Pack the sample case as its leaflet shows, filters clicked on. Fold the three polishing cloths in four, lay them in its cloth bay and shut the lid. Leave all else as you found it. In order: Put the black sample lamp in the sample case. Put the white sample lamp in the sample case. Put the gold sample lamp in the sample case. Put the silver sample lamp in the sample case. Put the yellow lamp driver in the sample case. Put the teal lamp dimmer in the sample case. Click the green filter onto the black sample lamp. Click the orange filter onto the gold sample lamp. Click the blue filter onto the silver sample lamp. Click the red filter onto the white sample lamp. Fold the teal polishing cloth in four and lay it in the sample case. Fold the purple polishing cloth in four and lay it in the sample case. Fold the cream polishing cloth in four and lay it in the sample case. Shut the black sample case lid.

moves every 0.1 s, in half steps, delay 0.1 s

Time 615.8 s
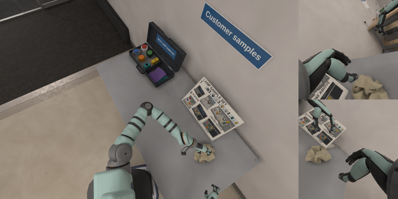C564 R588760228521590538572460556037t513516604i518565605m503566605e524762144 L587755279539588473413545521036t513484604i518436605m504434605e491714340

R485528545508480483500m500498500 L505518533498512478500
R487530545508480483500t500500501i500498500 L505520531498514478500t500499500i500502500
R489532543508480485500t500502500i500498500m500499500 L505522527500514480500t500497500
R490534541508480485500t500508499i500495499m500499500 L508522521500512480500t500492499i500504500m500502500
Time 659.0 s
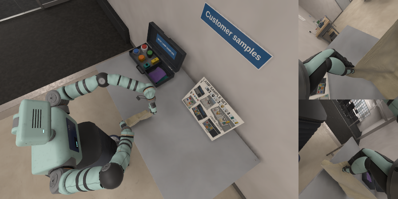C564 R456754321509598515450491586000t513535605i514543605m503540606e462659246 L503752347491599505451491587000t512467605i519461604m507459606e428687375

R508522477498500500500 L510522477
R510522477496500498500 L510522477498500498500
R510522477 L508522479
R508522477 L508522479498500498500
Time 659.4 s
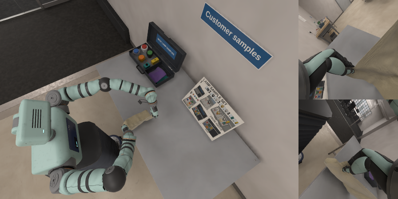C564 R459760315510599514450493586000t513535605i514543605m503540606e464662244 L506757342492600504451493587000t512467605i519461604m507459606e431693369

R508524479498502500500 L508522479
R508520481498502498500 L506520481498500498500
R506516483498500498500 L504516484
R503512488 L501510488
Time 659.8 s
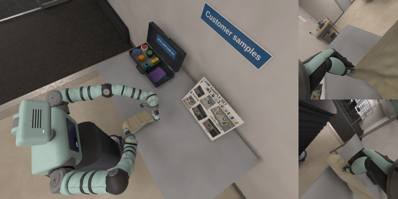C564 R461765311511599513450494586000t513535605i514543605m503540606e466666241 L509762338493600503451494587000t512467605i519461604m507459606e432701363

R501508494 L499506494
hold
hold
L494496501498500500500
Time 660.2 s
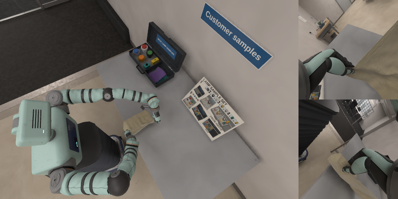C564 R462767310511599512450495586000t513535605i514543605m503540606e466667241 L510764336493600503451494587000t512467605i519461604m507459606e432703360

hold
hold
hold
Re499496510
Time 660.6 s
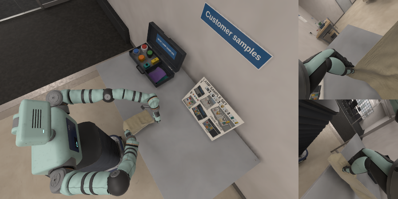C564 R462767310511599512450495586000t513535605i514543605m503540606e466667241 L510764336493600502451495587000t512467605i519461604m507459606e432704359

Re493486523 L492496501
R496496500e491482531
Re488480535
Re485478545
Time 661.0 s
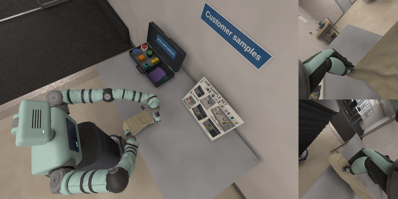C564 R462767310511599512450495586000t513535605i514543605m503540606e464663246 L510764336493600502451495587000t512467605i519461604m507459606e432704360

Re482478552
R496498502498500500500 L492498503500500498500
R494502503 L487504505500500496500
R489506509496500498500 L483508510500500496500
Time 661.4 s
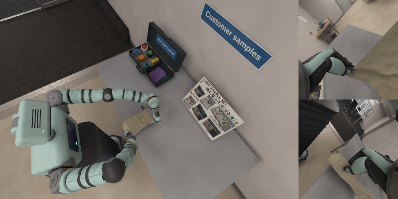C564 R462767310510599512450495586000t513535605i514543605m503540606e462660253 L509765337494600502451495587000t512467605i519461604m507459606e432702363

R485510512496502498500e508518503 L478510514499498494500
R482512514496502498500e510520499 L478510516499498492500
R482514514494500497500e510522505 L478512514497500492500
R484514516494500495500e509522509 L478512516497500494500
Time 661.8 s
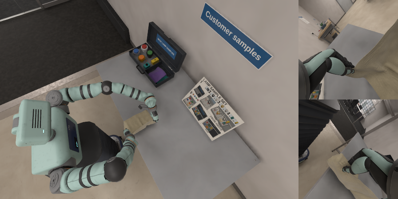C564 R459770313512599508451499587000t513535605i514544605m503540606e464664253 L506768339499600501450498587000t512467605i519461604m507459606e430698374

R484514516494502495500e507518513 L480514518496500496500
R484512516494502497500 L482514518494500497500
R484514516494500497500 L482516518492500497500
R484514518494500495500 L484516518492500495500
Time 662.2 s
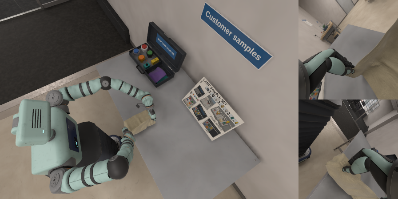C564 R457774316514599504451504587000t513535605i514544605m503540606e465668257 L503772343502600497450503587000t512467605i519461604m507459606e427699381

R486514519494502495500 L484514518494500495500
R486514519494502497500 L484514520494500497500
R484514516494502495500 L486514519494500497500
R484514518494502495500 L486514521494500497500
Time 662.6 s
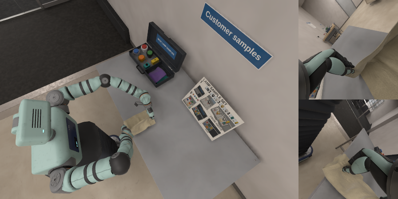C564 R454777320517598499452509587000t513535605i514544605m503540606e466673259 L500776347505600492450509586000t512467605i519461604m507459606e424702387

R486514519494500497500e502522518 L484514518494500497500
R486514519494500495500e499520524 L484514518492500497500
R484514516494502495500e497514528 L486516519492500495500
R486514517492502495500e490512533 L486514521492500495500
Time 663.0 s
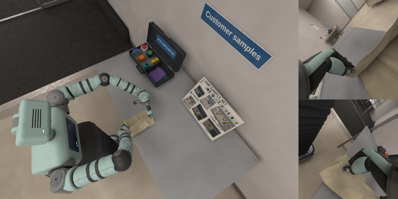C564 R452781325520598494453515587000t513536605i514544605m503540606e466678264 L497779352507599487450515586000t512467605i519461604m507459606e421707392

R486514519492500495500e488508537 L484514518492502495500
R484514518492500495500e486508541 L484516518492500495500
R486512517492502495500e484508541 L486514519490500495500
R486514517492502495500e482504540 L486514519490500495500
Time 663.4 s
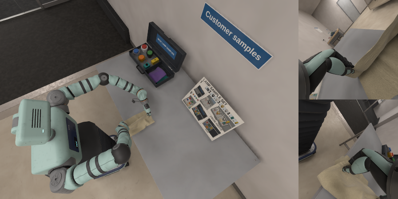C564 R449785329523597488455522586000t513536605i514544605m503540606e463680272 L495783356511598482451521585000t512467605i519461604m507459606e417712396

R486514517493502493500 L486514519492500495500
R486512519492502495500 L486514519492500495500
R486514517490502495500e482512534 L486514519490500495500
R486514517490500495500e487522529 L486512519490500495500
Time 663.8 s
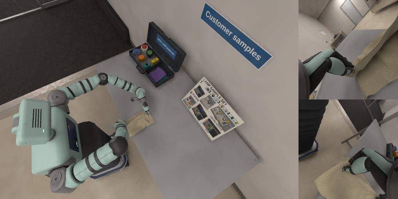C564 R447788333527595481457529585000t513536605i514544605m503540606e459682281 L492787360515596475452529583000t511467605i519461604m507459606e413718399

R486512517492500495500e487522527 L486514519492500495500
R488512517493502493500e487522525 L486514519490500495500
R488512517491502493500e488524523 L484514518489500493500
R486512517489502493500e485526525 L486514519489500493500
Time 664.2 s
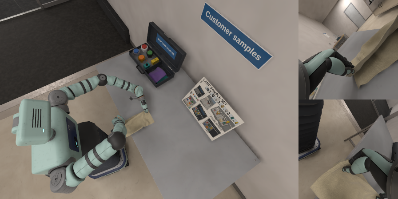C564 R444792337530592474459537583000t513536605i514544605m503540606e456686287 L490791365518593468454537581000t511467605i519461604m507459606e409724401

R486512519489502493500e486528523 L486512519490500495500
R488512517490502495500e488528519 L486512517490500495500
R489508513492502495500e491524513 L489510513492500495500
R491504507e495520508 L491506509494500495500
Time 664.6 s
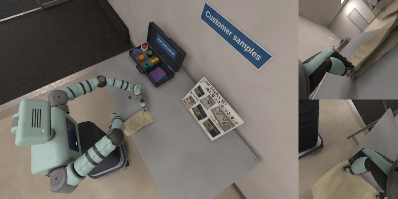C564 R442795341534588466462545581000t513536605i514544605m503540606e453692291 L487794369522589461456545577000t511467605i519461604m507459606e407729400

R493502505498500498500e500518502 L493500505
R496500502498500498500e502514498 L496500500498500500500
Re502508498
hold
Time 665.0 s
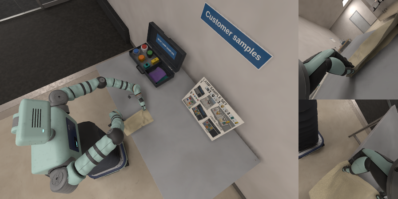C564 R441795342535587464463548580000t513536605i514544605m503540606e453694292 L486795371524588459456548576000t511467605i519461604m507459606e407730399

hold
hold
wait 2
L501496494
L503498492
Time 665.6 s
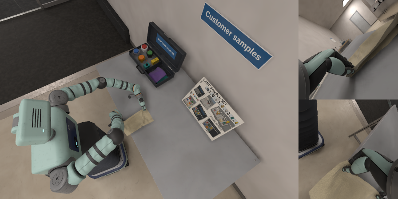C564 R441795342535587464463548580000t513536605i514544605m503540606e453694292 L487795370524588459456548576000t511467605i519461604m507459606e407731399

L503498490
L503498490
L503498492
L501496494
